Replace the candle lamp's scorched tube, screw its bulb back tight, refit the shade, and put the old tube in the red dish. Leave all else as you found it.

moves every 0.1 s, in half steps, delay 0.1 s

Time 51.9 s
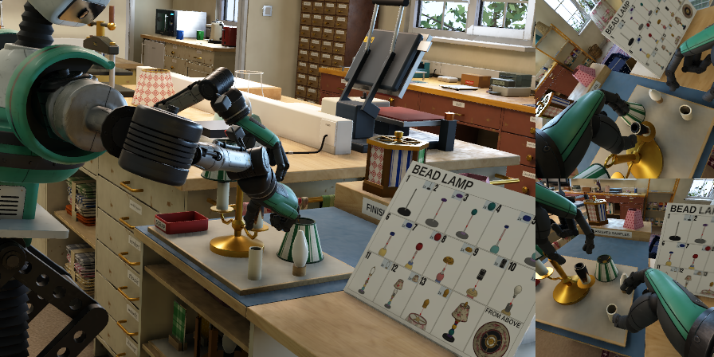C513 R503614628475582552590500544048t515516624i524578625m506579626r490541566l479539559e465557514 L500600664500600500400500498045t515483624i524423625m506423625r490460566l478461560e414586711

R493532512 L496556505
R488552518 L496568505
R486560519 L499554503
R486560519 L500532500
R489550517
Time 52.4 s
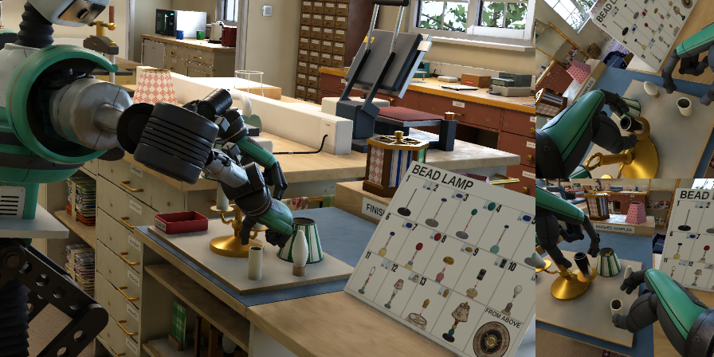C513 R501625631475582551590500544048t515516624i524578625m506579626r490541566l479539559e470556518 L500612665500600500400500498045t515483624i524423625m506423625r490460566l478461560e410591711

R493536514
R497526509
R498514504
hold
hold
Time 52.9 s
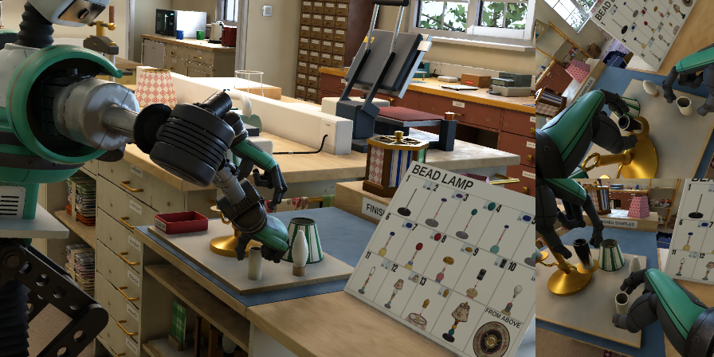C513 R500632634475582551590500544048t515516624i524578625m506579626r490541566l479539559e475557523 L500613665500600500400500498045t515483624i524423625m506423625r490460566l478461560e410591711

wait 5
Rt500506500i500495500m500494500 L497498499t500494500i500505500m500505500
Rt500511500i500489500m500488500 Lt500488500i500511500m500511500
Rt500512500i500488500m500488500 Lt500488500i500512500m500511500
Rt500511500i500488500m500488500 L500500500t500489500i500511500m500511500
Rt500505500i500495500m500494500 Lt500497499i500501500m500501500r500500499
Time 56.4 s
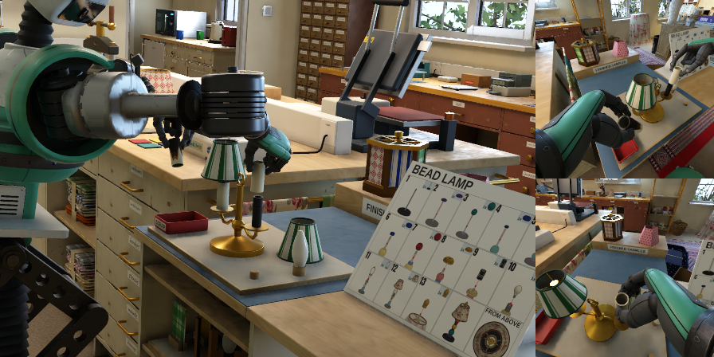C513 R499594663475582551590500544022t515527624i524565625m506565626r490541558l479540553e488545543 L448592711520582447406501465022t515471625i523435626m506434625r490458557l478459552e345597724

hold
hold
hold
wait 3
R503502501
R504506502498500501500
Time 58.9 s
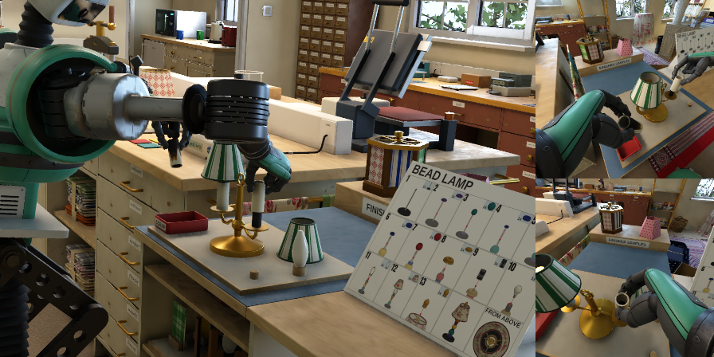C513 R500606664474583549590502544022t514527625i523564625m506565626r490542557l478541552e489549545 L448593713521582447407500464022t515471625i523435626m506434625r490458557l478459552e343598722

R500532500e503508505
R500520500
hold
hold
hold
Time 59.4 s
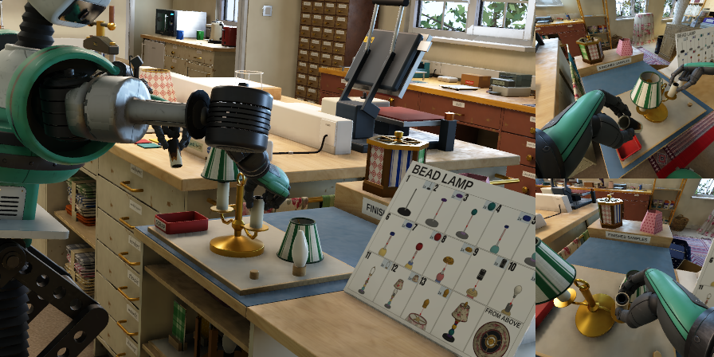C513 R500614664474583549590502544022t515528624i524565625m507565626r490542557l478541552e490551547 L448593713521582447407500464022t515471625i523435626m506434625r490458557l478459552e343598723

hold
Rt500503499i500499500m500498499
R500498500t500501500i500499500m500499500
R500496500t500499500i500501500m500501500
R499492498t500498500i500502500m500502500
R503480493t500498500i500503500m500503500
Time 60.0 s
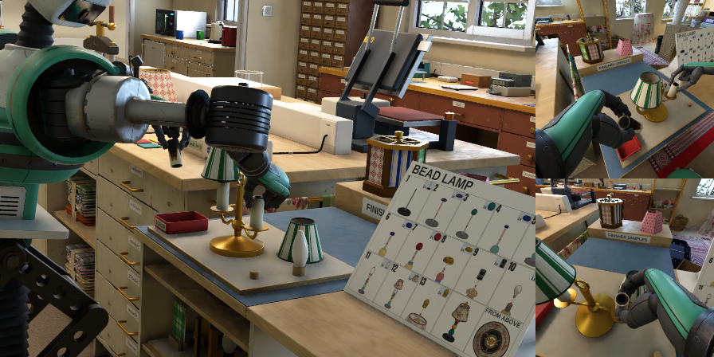C513 R500613664474583549590502544024t514526624i524565625m507566626r490542557l478541552e490551547 L448593713521582447407500464022t515471625i523435626m506434625r490458557l478459552e343598723

R509464485t500497500i500503500m500503500
R520446472497492495500t500492500i500508500m500509500r500498502l500499502
R531442460491480489500t501492500i500509500m500509499r500499504l500500503
R544466454482460480500m499507499l500499503
R553500453475446473500r500500502
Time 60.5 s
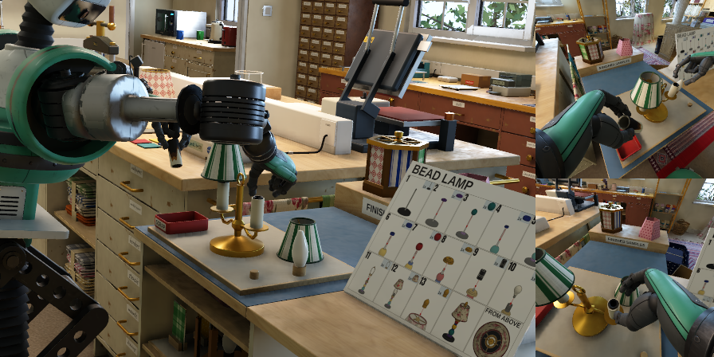C513 R504604658474585545587500549040t515519624i524574625m507575626r490541559l478541554e487547541 L448593713521582447407500464022t515471625i523435626m506434625r490458557l478459552e343598723

R557522453471438467500r500500502l501498503 L500500500
R555528456472436465500l501499503e504496509
R551534461472434465500r500500502l501499503e507500514
R545538470474436464500r500500502l500500502e511500524
R533540485481446467500
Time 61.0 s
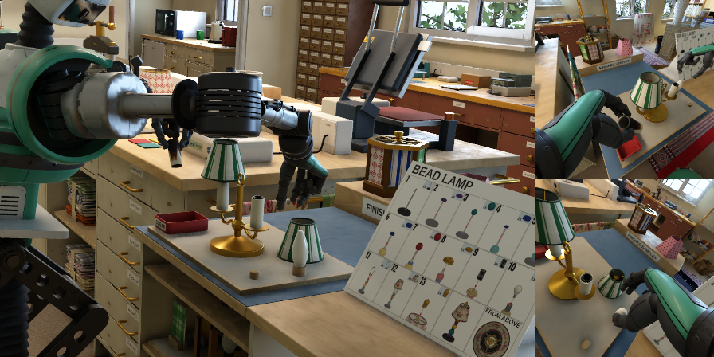C513 R517608646483598513552497586046t515517624i524577625m506578625r490541563l479539558e486545540 L448593713521582447407500464022t515471625i523435626m506434625r490458557l478459552e343598722

R522538500487460473500r500500502l500500501
R509528503493478483500
hold
Rr500499501
R500498500500500500500
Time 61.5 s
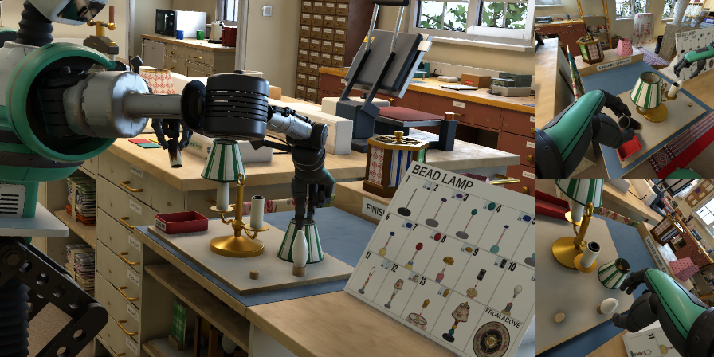C513 R523616644500600500524500597046t515517624i524577625m506578625r490541565l479539559e489547545 L448593713521582447407500464022t515471625i523435626m506434625r490458557l478459552e343597722

hold
hold
R497526502496500498500
R493552504493500493500
R493564504493500493500
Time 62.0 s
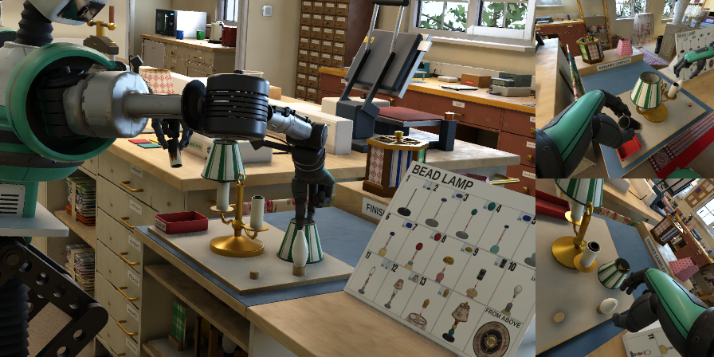C513 R523617644501600499524501597046t515517624i524577625m506578625r490540566l479539559e489547545 L448593713521582447407500464022t515471625i523435626m506434625r490458557l478459552e343597722

R497556502
R500548500498500497500
R501542497499500498500e505506511
R501524497
R502508499
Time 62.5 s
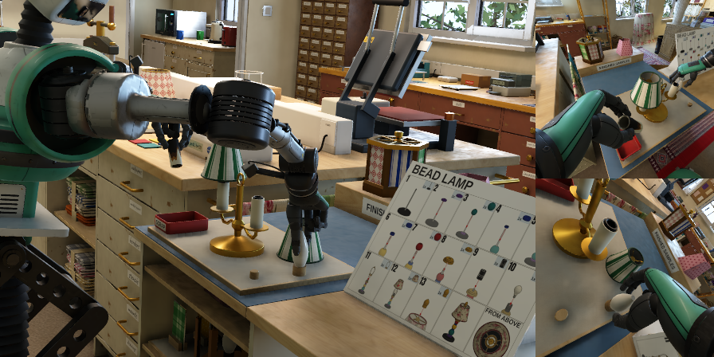C513 R522631644504600495524504597046t515517624i524577625m506578625r490540566l479539559e491550549 L448593713521582447407500464022t515471625i523435626m506434625r490458557l478459552e343598722

hold
hold
Lt500494498m500504498
R500500500t500506500i500495500m500495500
Rt500511500i500489500m500489500
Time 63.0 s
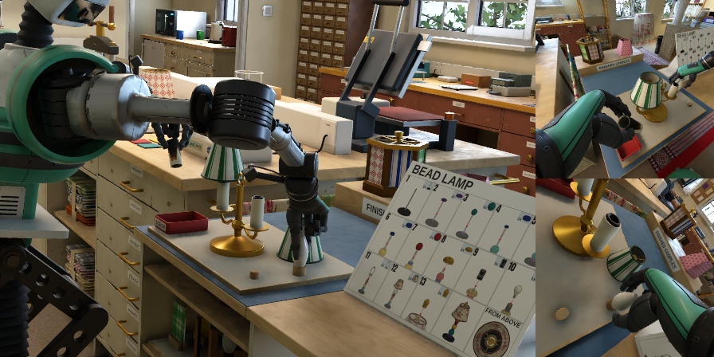C513 R522632644504600495524503597046t515517624i524577625m506578625r490540566l479539559e491550550 L448593713521582447407500464022t515471625i523435626m506434625r490458557l478459552e343598722

Rt500512500i500488500m500489500
Rt500507500i500496500m500492500
Rt500503499i500499499m500499499r500500499
Rt500508498i499497499m500498499r500500497l500501498
Rt501512497i499494499m500496498l501500497
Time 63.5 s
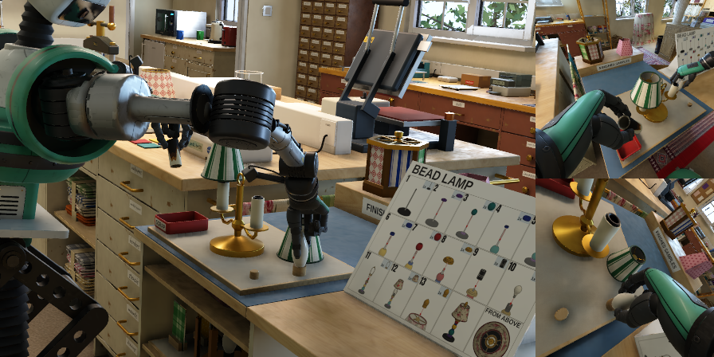C513 R522632644504600495524503597026t515526625i524567625m506568625r490540566l479539559e491550550 L448593713521582447407500464022t515472624i523435626m506435625r490458557l478459552e343598722

Rm500495498r500500497l501501497
Rt501511497i499493498m500493498r500500497l501501497
Rt501511497
R500492500m500493498r500500497l500500498
R502478499502500499500t501512497i499494499l500500498
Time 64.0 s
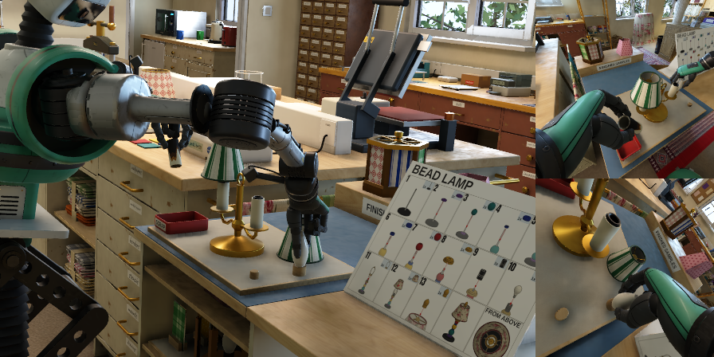C513 R522632644504600495524503597024t515528624i524566625m506567625r491540561l479540555e491550550 L448593713521582447407500464022t515472624i523435626m506435625r490458557l478459552e343598722

R500456500504490499500r499500497l500500498
R496434501504474499500
R492422506503450501500r500501498l500501498
R487420509501426502500e505512511
R483422514499408503500
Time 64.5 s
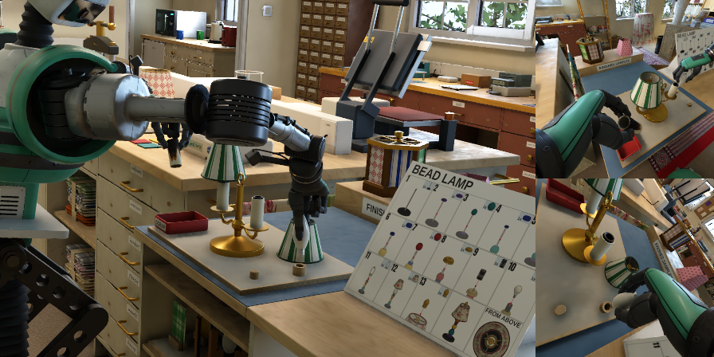C513 R522620645506600499507501600024t515527624i524566625m506567625r490540558l479540552e490549547 L448593713521582447407500464022t515472624i523435626m506435625r490458557l478459552e343598722

R479424516499402503500r499502499l500501499
R479426519498400504500
R477432520498400504500
R474440522498400504500e514484608
R470452524497402502500e507480615
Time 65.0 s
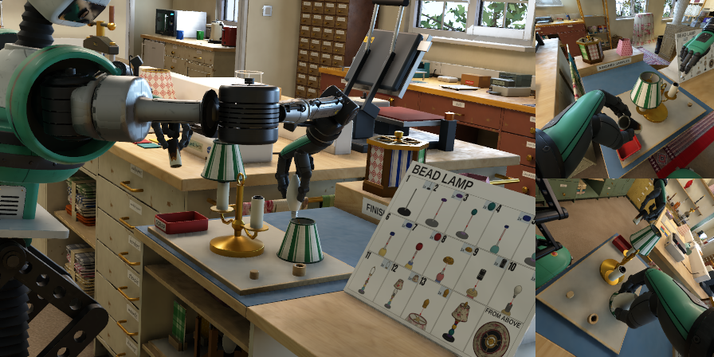C513 R517602649503600502432500573024t515527624i524566625m506567625r490542556l478542551e494550561 L448593713521582447407500464022t515472624i523435626m506435625r490458557l478459552e343598722

R468462528496402501500e496480618
R464476529496402501500e489486618
R462486533496402501500e479486617
R458492535494402499500e472490614
R455498537496402498500e464480602
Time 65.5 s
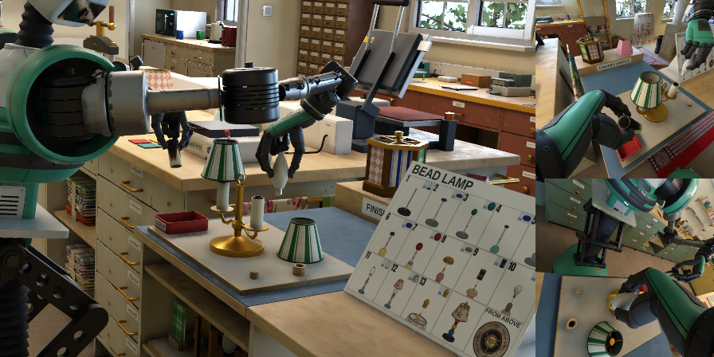C513 R509593656500600503400500498024t515527624i524566625m506567625r490542556l478542551e493546588 L448593713521582447407500464022t515472624i523435626m506435625r490458557l478459552e343598722

R453500538496402498500e452454598
R462502533496410498500e448442585
R474504522496428498500e456456560
R487508509497452499500e475480535
R497504502e488490510
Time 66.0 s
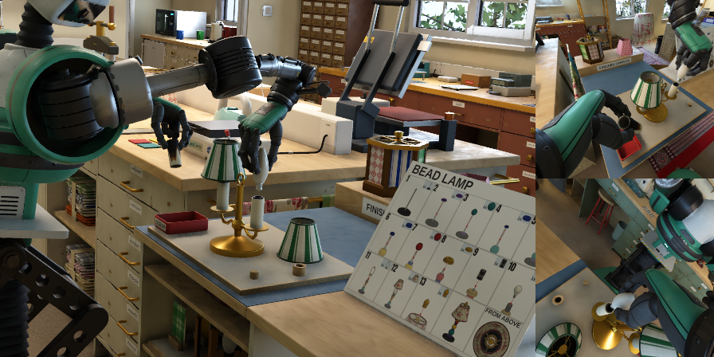C513 R500594664500600500430500429024t515527624i524566625m506567625r490542556l478542551e483537610 L448593713521582447407500464022t515472624i523435626m506435625r490458557l478459552e343598722

hold
hold
hold
hold
hold
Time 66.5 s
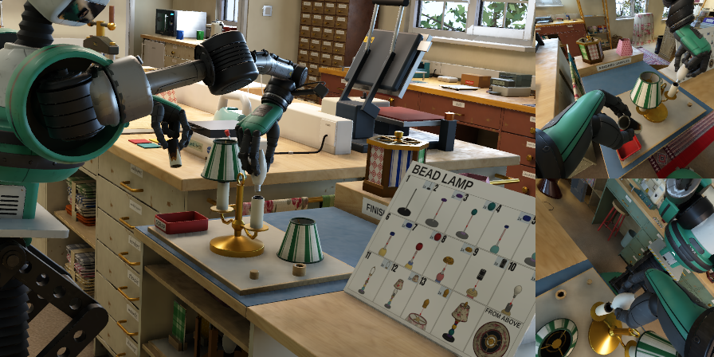C513 R499594664500600500437500422024t515527624i524566625m506567625r490542556l478542551e481536611 L448593713521582447407500464022t515472624i523435626m506435625r490458557l478459552e343598722

Li500503499m500503500
R501498502
hold
hold
hold
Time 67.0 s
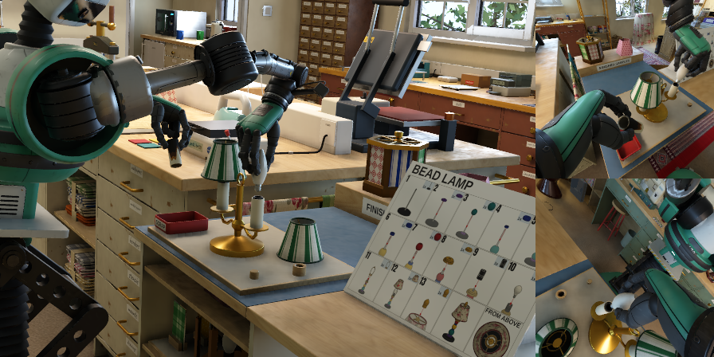C513 R500594664500600500437500422024t515527624i524566625m506567625r490542556l478542551e481536612 L448593713521582447407500464022t515471624i524435625m506434626r490458557l478459552e343598722

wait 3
R500502500
R502506499
R502510499
R502510499
R502510499
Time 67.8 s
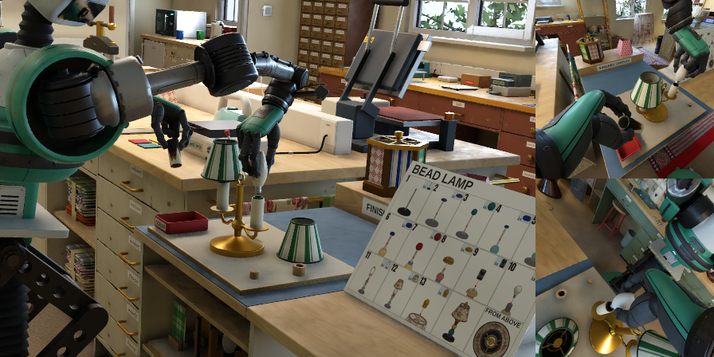C513 R500596664500600500437500422024t515527624i524566625m506567625r490542556l478542551e481537612 L448593713521582447407500464022t515471624i524435625m506434626r490458557l478459552e343598722

R502510499
R499512498
R499510498
R499510498
R499510498
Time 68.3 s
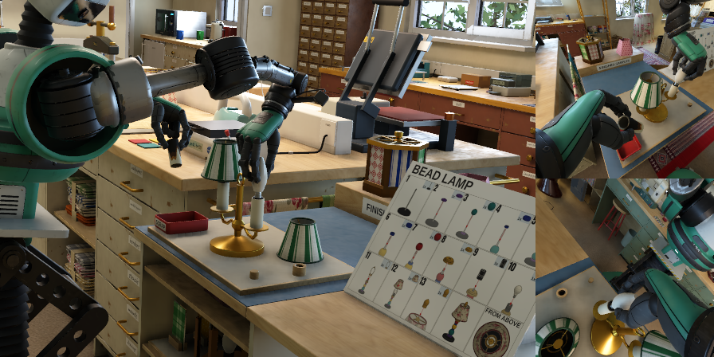C513 R500598664500600500437500422024t515527624i524566625m506567625r490542556l478542551e482538612 L448593713521582447407500464022t515471624i524435625m506434626r490458557l478459552e343598722

R499510498
hold
R499498498
Lt501493499m499504498
hold
hold
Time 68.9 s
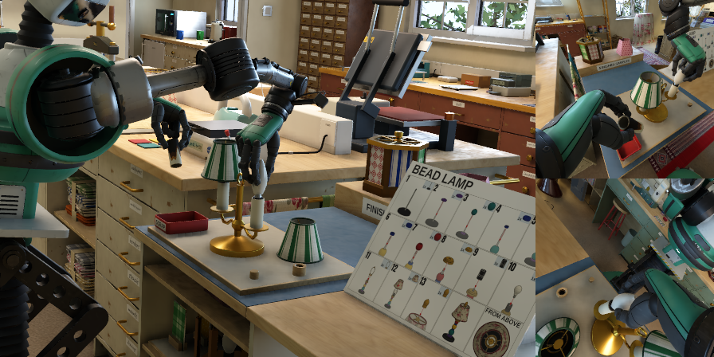C513 R500600664500600500437500422024t515527624i523565625m506567625r490542556l478542551e482539612 L448593713521582447407500464021t515471624i524435625m506434626r490458557l478459552e343598722

hold
hold
R499500498500522500500
R499500498502550499500t501515496i500494498r500501500
R500500500502582499500t501516496m499494498
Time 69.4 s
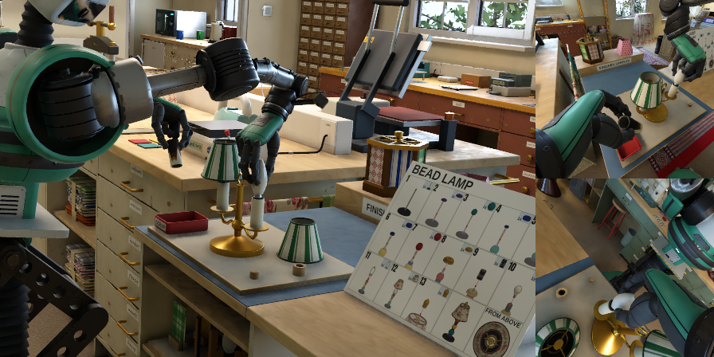C513 R500600664500600500434500425024t515527624i523565625m506567625r490542556l478542551e482539611 L448593713521582447407500464021t515471625i524435625m505435625r490458557l478459552e343598722

R500502500503604501500
R502502499501618502500
R502502499501620502500e542508393
R500502500501620502500e537514378
R500500500503622501500
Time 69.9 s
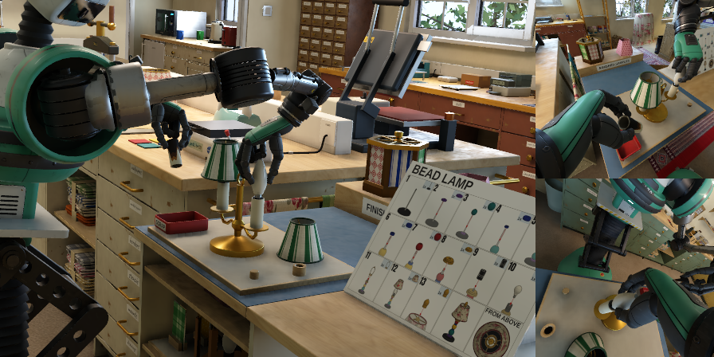C513 R500600664500600499400500502023t515528624i524565625m506567625r490543556l478542551e491541594 L448593713521582447407500464021t515471625i524435625m505435625r490458557l478459552e343598722

R502500499502622499500
R503500501502620499500e498470388
R503500501502616499500
R503500501504612499500e478436433
R503500501504600499500
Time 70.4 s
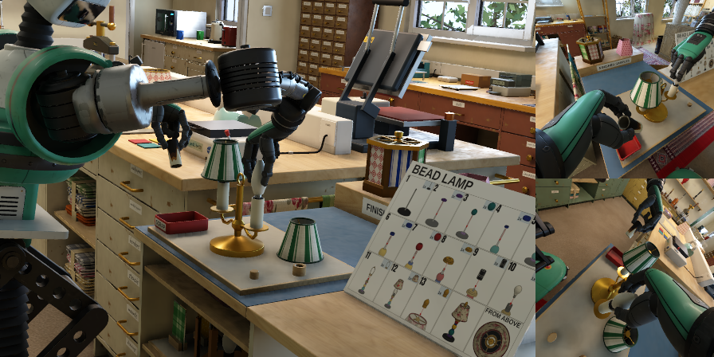C513 R500600664500600499450501587023t516528624i525566625m506568625r490543556l478542551e493537566 L448593713521582447407500464021t515471625i524435625m505435625r490458557l478459552e343598723

R501500502502588499500
R502500503500580500500t499514496i498492498m500492498e454394525
R502500503500574500500
R503500501500568500500e441402556
R503500498500564500500e458440545
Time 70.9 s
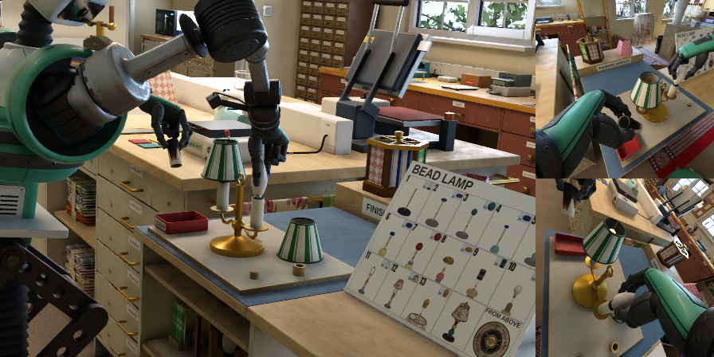C513 R499600664500600500524500597023t516528624i524565625m506567625r490543556l478542551e483514566 L448593713521582447407500464021t515471625i524435625m505435625r490458557l478459552e343598722

R504500499500564500500e482476527
R504500499500578500500e506508520
R504500499502596499500e526534526
R506500501502610499500e536552541
R504500499502618499500e531554566
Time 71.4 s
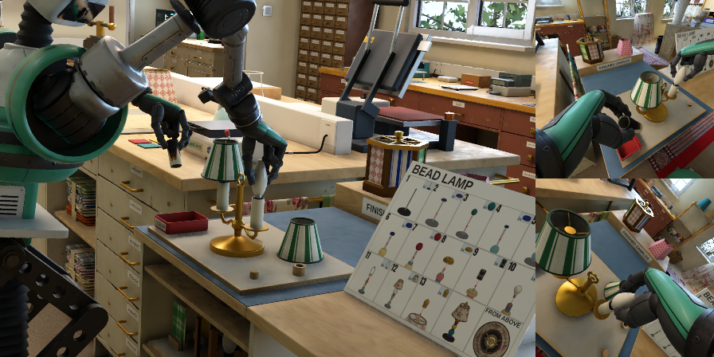C513 R499600664499600500577501564023t516528624i524565625m506567625r490543556l478542551e480509574 L448593713521582447407500464021t515471625i524435625m505435625r490458557l478459552e343598722

R504500499500622500500
R504500499500622500500
R502500499500622500500t498516496i499495499m500495498
R502500499501622502500e492544586 Lt499494498m501503499
R501500497501622502500
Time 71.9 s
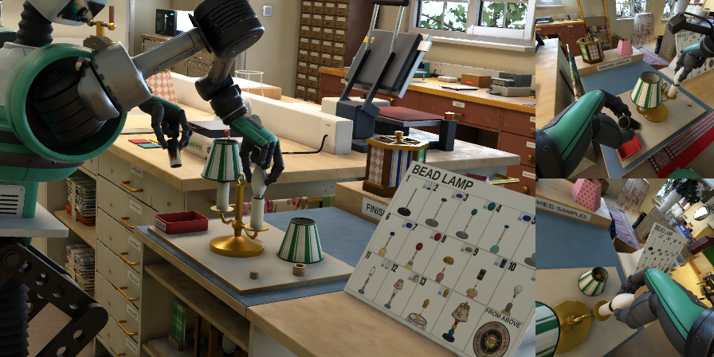C513 R500600664501600501595500467024t515526624i524564625m506566625r490543556l478542551e482518594 L448593713521582447407500464021t515471625i524435625m505435625r490458557l478459552e343598722

R501502497499622503500t501517495e487546568
R499502496499612503500
R499500498499600503500e488536544
R499500498499570503500t502516496
R499500498501534502500 Lt501493499
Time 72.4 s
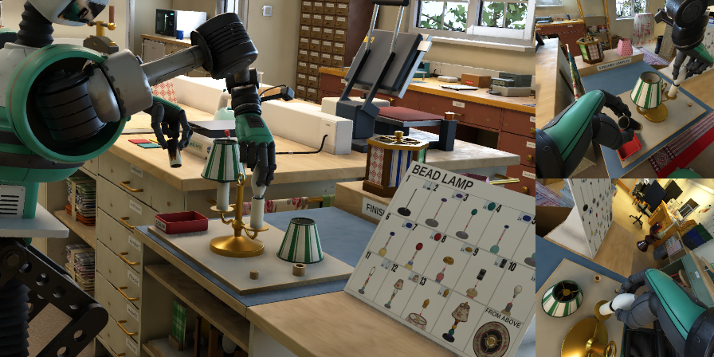C513 R500600664501600500526500403024t513527624i524564625m506567625r490543556l478542551e480529610 L448593713521582447407500464021t514472624i524436625m506434625r490458557l478459552e343598722

hold
hold
Rt503516495m500493497
Rt502512497i499497499m500495498
Rt500503500i500499500m500499500
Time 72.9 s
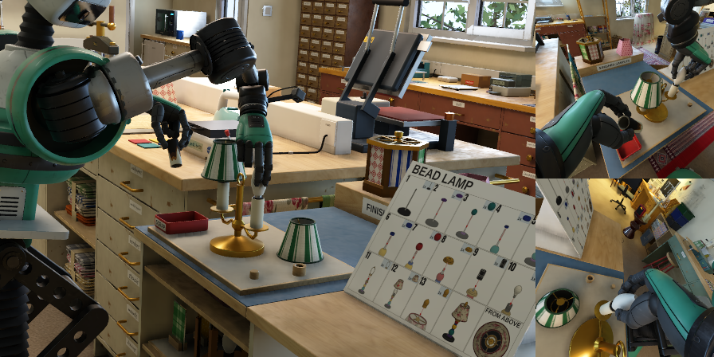C513 R500600664501600500511500401024t513527624i524564625m506567625r490543556l478542551e480530611 L448593713521582447407500464021t514471624i524436625m506434625r490458557l478459552e343598723

R499498498t500499500i500501500m500501500
R499496498t500499500i500501500m500502500
R497496499498496501500t500499500i500502500m500502500
R498498501498480501500t500499500i500503500m500503500
R498500501500456500500t500495500i500508500m500506500r500499502l500499501 Lt502493499i499503499
